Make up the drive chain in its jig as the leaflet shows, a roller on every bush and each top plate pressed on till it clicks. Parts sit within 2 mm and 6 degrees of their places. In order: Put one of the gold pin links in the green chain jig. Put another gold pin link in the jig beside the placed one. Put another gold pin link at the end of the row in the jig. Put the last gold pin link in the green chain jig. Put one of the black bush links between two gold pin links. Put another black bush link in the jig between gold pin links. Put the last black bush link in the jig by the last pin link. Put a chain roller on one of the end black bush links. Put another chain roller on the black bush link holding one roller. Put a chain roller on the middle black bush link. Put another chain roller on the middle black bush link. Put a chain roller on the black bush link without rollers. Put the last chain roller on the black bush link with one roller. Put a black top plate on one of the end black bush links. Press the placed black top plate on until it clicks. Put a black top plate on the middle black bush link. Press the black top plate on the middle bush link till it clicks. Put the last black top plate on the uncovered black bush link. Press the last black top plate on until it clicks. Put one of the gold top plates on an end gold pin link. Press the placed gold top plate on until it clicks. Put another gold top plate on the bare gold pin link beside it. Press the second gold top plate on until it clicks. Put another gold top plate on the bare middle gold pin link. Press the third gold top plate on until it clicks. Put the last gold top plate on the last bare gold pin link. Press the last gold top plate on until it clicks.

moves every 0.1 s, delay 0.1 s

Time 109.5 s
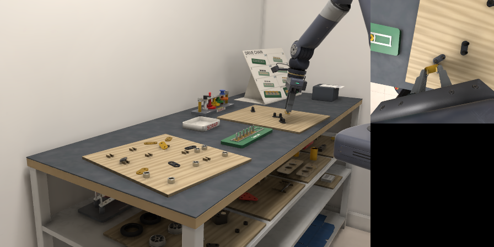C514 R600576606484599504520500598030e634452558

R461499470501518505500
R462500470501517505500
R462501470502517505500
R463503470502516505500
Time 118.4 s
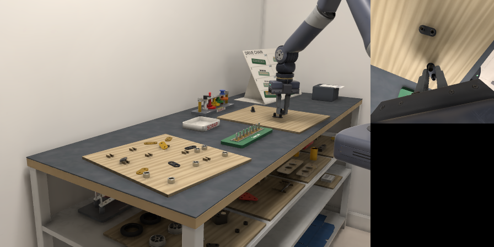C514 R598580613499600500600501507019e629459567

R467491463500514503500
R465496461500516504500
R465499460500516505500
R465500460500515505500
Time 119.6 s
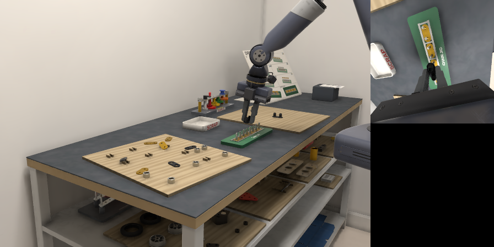C514 R556577562487599510582516445019e613453537

R488507486
R495507494500501500500
R500505498
hold
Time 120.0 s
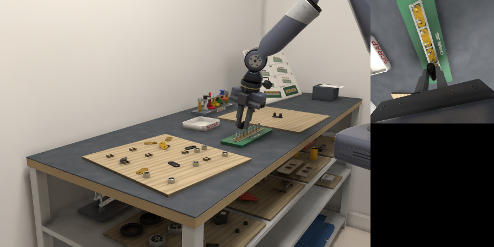C514 R551580556487599510580517442019e608455534

hold
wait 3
R502499501
hold
hold
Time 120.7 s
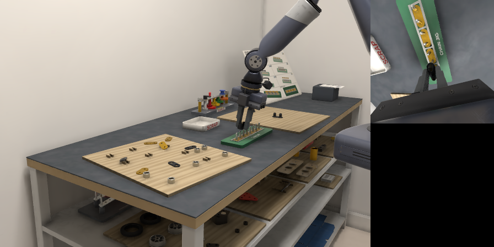C514 R552580557487599510580517442019e608456534

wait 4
R501501501
R501503501
R501504501
R502505500
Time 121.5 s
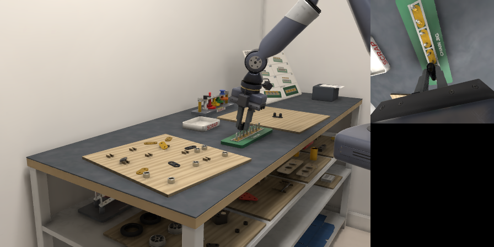C514 R552582557487599510580517442019e607456534

R502505500500501501500
R502505500
R501504500500500500500
R500503501
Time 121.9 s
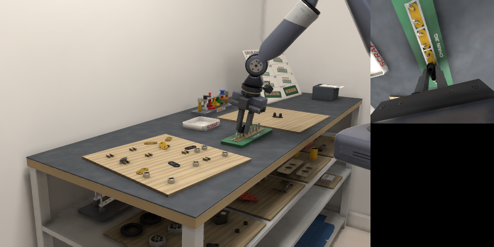C514 R552584557486599510580517442019e606457535

R500501501499500498500
R501500501496500495500
R501501500494500492500
R501502500493500491500
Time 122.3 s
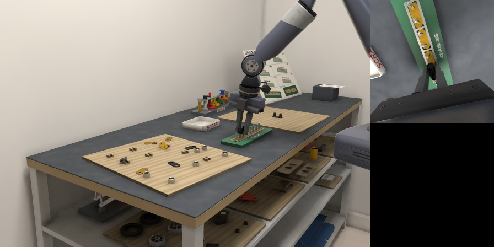C514 R552585557494600506580508441019e604460536

R501502500494500493500
R501503500
R501504500
R501505500500500500500
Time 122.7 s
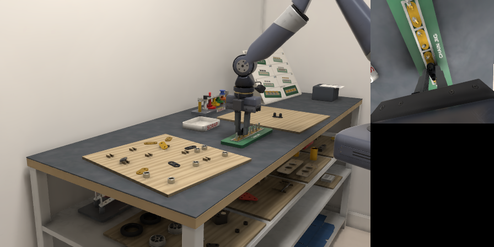C514 R551586557500600500581500441019e601462538

R501505500
R501505500
R501503500
hold
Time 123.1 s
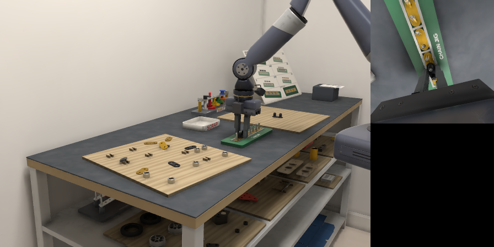C514 R551589557501600500581500441019e600463539

hold
hold
R501500500500500500510
R501500500500500500507
hold
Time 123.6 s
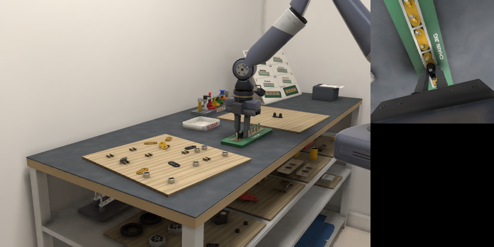C514 R551589557501600500581500441027e600464539

hold
R502497500
R501491500
R501484502
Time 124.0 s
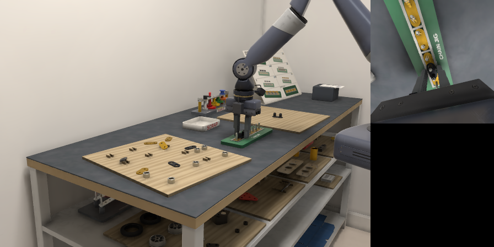C514 R552588557501600500581500441026e600463539

R503478507
R507477516500499500506
R511482531500497500500
R514489544500495500500
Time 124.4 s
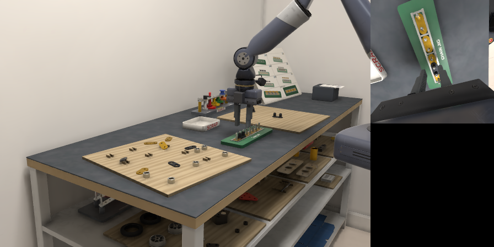C514 R553579562501600500582500442032e605459539

R515495549500493500500
R516498551500492500500
R517500550500492500500
R517500550501492500500
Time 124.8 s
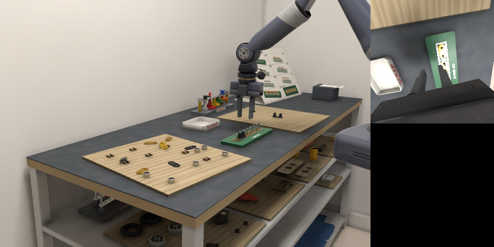C514 R559578587500600500588500452032e609461552

R516499550501492500500
R516499549501492500500
R517499550501492500500
R516500550500492500500
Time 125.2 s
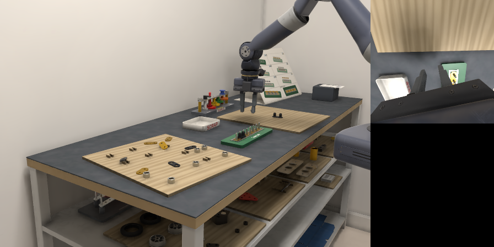C514 R564577606500600500593500462032e612465560

R516500550500492500500
R516499550501492500500
R516499549501492500500
R517499549500492500500
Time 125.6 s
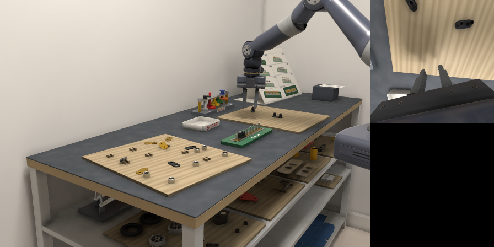C514 R571577631500600500597500475032e615475574

R516500549500492500500
R516500549501492500500
R516501548501493500500
R515503545501494500500
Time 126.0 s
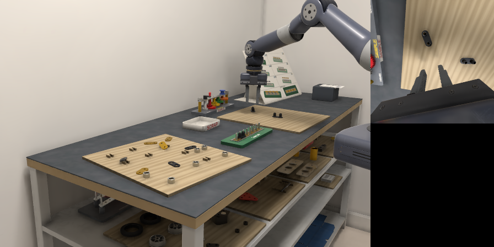C514 R576578650500600500599500486032e617484583

R512508537500496500500
R509510527500498500500
R505510515501499500500
R503508506
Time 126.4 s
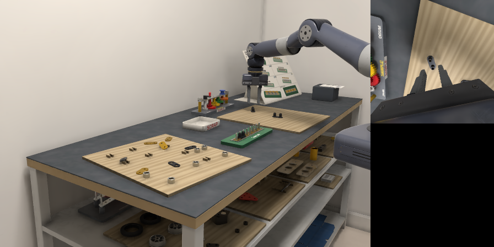C514 R580582666500600499600500491032e619504593

R501504501
hold
hold
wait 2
R500499499
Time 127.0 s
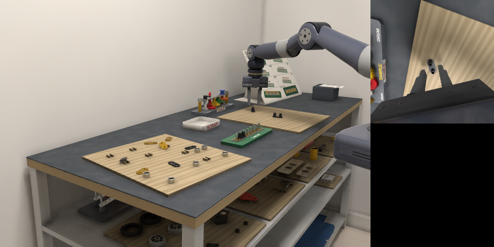C514 R580583666500600500600500491032e619504594

R499499499
hold
hold
R501499499
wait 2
R501504499
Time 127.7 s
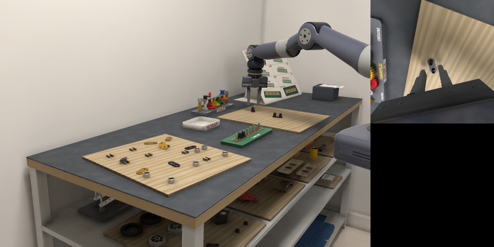C514 R580583666500600500600500491032e619504594

R501510499
R501514500
R501515500
R501511500
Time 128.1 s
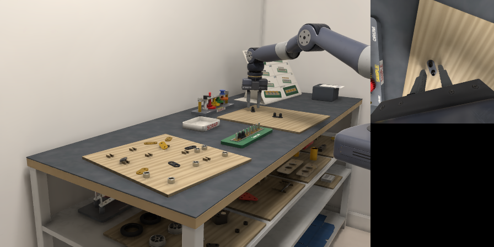C514 R580587666500600500600500491032e618506594

R501506500
hold
hold
R501500499500500500468
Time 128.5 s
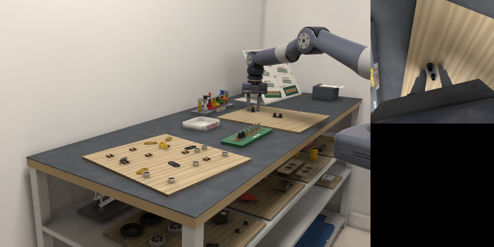C514 R580590666500600500600500491032e618509595

hold
R500500499
hold
hold
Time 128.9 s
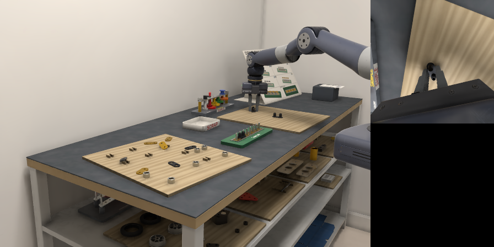C514 R580590666500600500600500491019e618509595

hold
R501493499
R500485498
R499474494500501501500
R497469487
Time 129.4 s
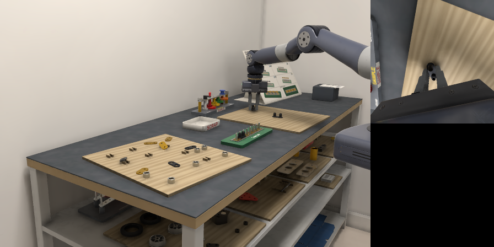C514 R580588666500600500600500491019e618507594

R493473472500503501500
R490482458500506502500
R489490450501508502500
R488496449500509502500
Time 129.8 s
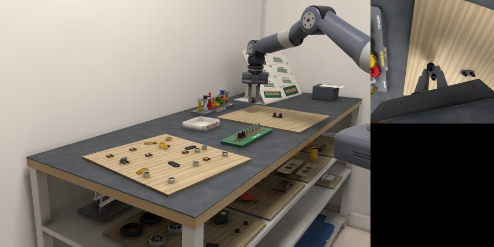C514 R577577654498600500599502486019e619488586

R487499448500509503500
R488499449500508503500
R488499448501509503500
R488499449501509503500
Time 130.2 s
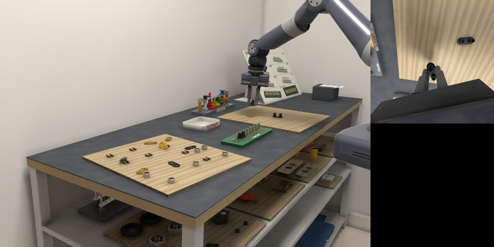C514 R573576632494600502596506473019e618472574

R488499449500509503500
R487499449500509503500
R487499449501508503500
R488499449501508502500
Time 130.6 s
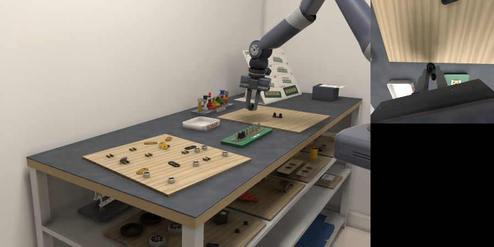C514 R568576609491599505591510460019e617462561

R488499449501509502500
R488499449501509503500
R489499450501508503500
R489501452501507502500
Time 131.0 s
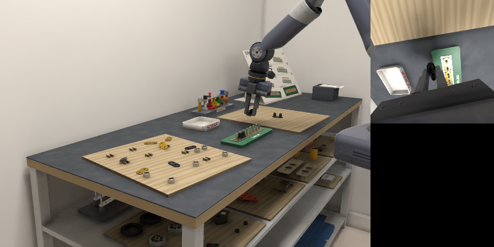C514 R563576587488599508585515449019e615456549

R490504458501505501500
R493507467500502501500
R496508481
R499509493
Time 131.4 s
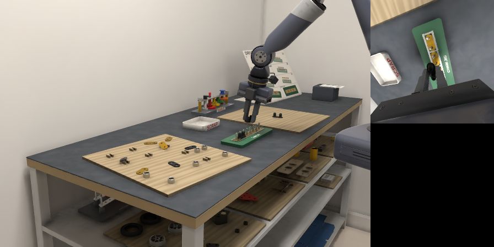C514 R559579568487598511580517443019e612454539

hold
R501501500
R501499500
hold
hold
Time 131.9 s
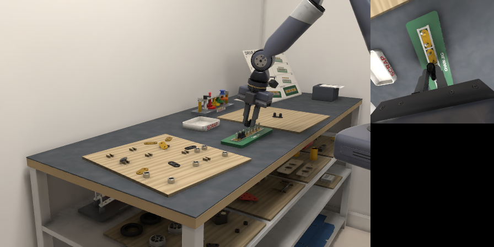C514 R559581567487599511580517443019e611455539

hold
hold
R502500501
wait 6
R500501500500501500500
R500503499499501499500
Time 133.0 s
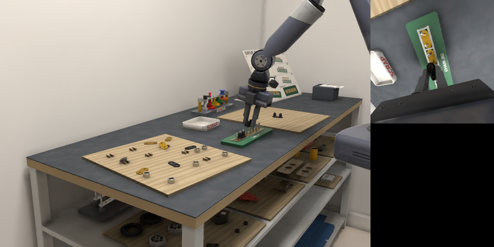C514 R559581567487599511580517443019e611455540

R501504499499501499500
R502505499
R502505499
R501504500
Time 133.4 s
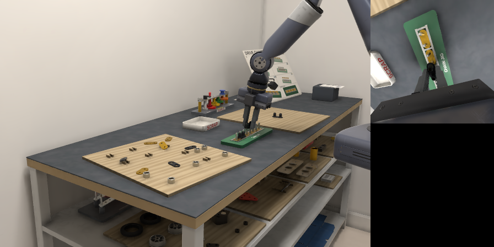C514 R559583567488599510580516442019e610456540

R500502501
R500501501498500498500
R501502500495500494500
R501502500493500492500
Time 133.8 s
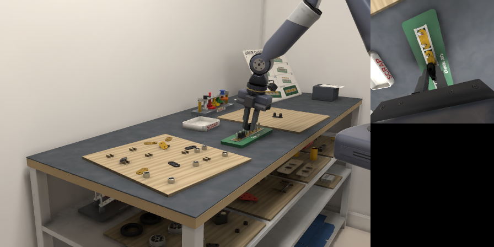C514 R559584567489599509580514441019e609457541

R501501500493500491500
R501502500495500493500
R501504500
R501505500
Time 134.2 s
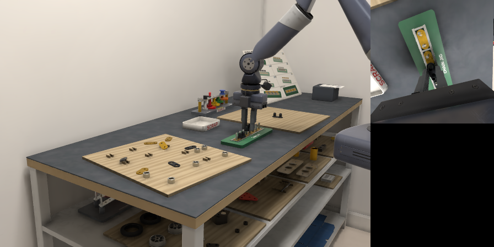C514 R559585567502600500581499441019e605461543

R501505500
R501505500
R501505500
hold
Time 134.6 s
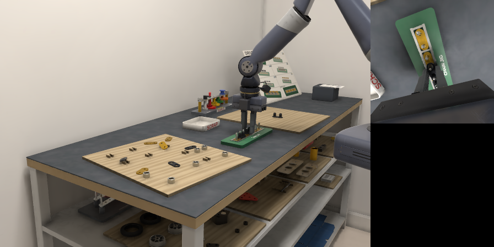C514 R559588567502600500581498441019e603463544

hold
hold
R501499500500500500510
R501499500500500500507
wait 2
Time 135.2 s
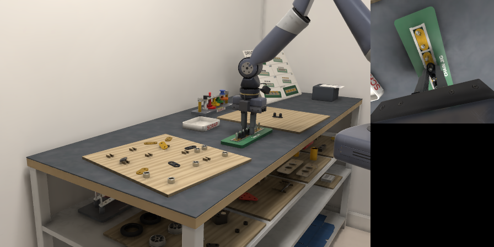C514 R559589567502600500581498441019e603463544

hold
hold
R501496500
R501489500
R503482503500501500500
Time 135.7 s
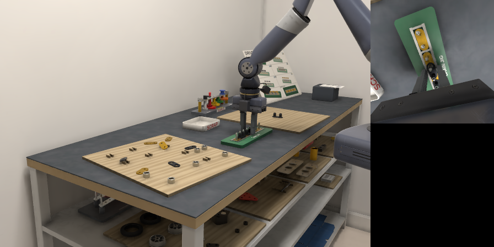C514 R559588567502600500581498441026e603462544

R508477509500502500500
R513478518500506500506
R519485527500512500500
R521492532500517501500
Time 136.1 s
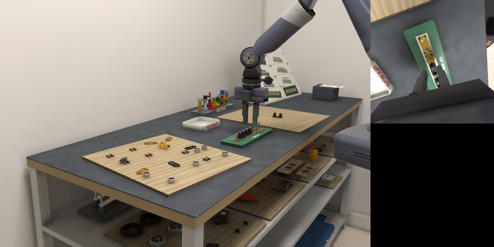C514 R562579573502600500576498435031e611457546

R521497531500519501500
R520499530500519500500
R520499529500519500500
R521499529500519500500
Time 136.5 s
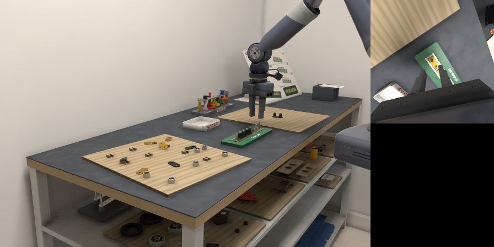C514 R570578587501600499555499417032e616458552

R521499529501519500500
R520500529501518500500
R520500529500519500500
R520500529500519500500
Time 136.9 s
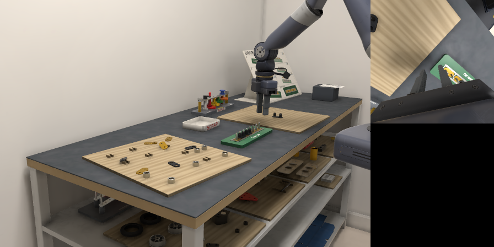C514 R577577598501600499533499406032e619458557

R520499529501519500500
R520499529501519500500
R520499529500519500500
R520500529500518500500
